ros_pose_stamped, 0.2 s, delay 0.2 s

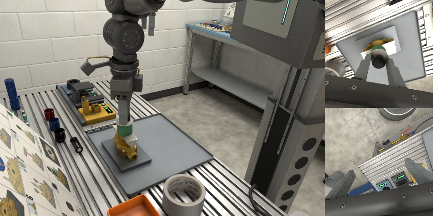R 412 -330 1129, 0 0 -100, 0 100 0, 110. L 572 95 993, 0 0 -100, -30 -95 0, 35. Base. Camera 656 652 1325, -28 -83 -48, -96 29 6
right_pose: {position: {x: 0.4121, y: -0.3299, z: 1.1291}, orientation: {x: 0.000, y: -1.000, z: 0.000, w: 0.000}}
right_gripper: {position: 0.1100}
left_pose: {position: {x: 0.5717, y: 0.0947, z: 0.9926}, orientation: {x: 0.989, y: -0.151, z: 0.000, w: 0.001}}
left_gripper: {position: 0.0347}
base: {forward: 0.0000, left: 0.0000, turn_left: 0.000}

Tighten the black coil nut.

right_pose: {position: {x: 0.4121, y: -0.3299, z: 1.1292}, orientation: {x: 0.000, y: -1.000, z: 0.000, w: 0.000}}
left_pose: {position: {x: 0.5716, y: 0.0944, z: 0.9927}, orientation: {x: 0.942, y: 0.335, z: 0.000, w: 0.002}}
base: {forward: 0.0002, left: 0.0000, turn_left: 0.000}
